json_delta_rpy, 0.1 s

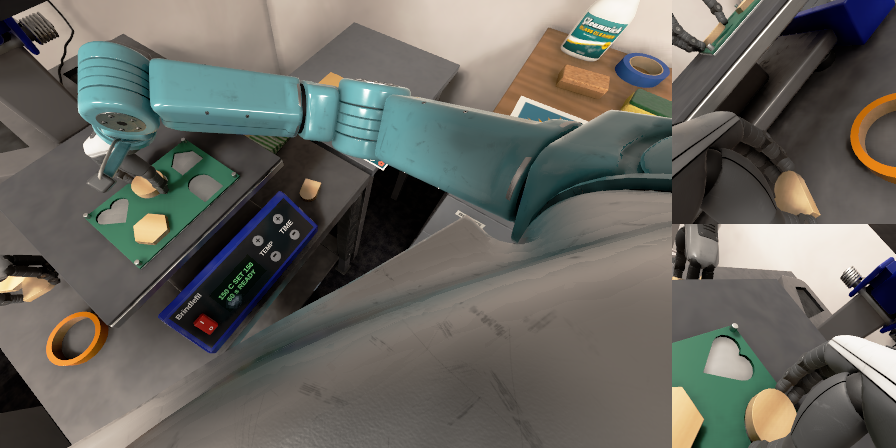R 506 121 1002, 1 1 -100, 78 63 2, 52, tips 17 13 124, 21 80 125, 4 80 125. L 489 404 881, 0 -2 -100, -17 99 -2, 43, tips 16 -16 124, 21 -74 125, 4 -75 125. Base. Head -30 64. Camera 107 -31 1385, 38 -22 -90, -50 -87 0

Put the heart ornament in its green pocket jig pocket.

{"right": {"grip": 0.65, "thumb": {"thumb_x": -1.0, "thumb_y": -0.3, "thumb_z": 0.0}}, "left": {"position": {"x": -0.4, "y": -2.9, "z": 22.8}, "rotation": {"roll": 0.1, "pitch": 0.0, "yaw": 5.0}, "grip": 0.30}}
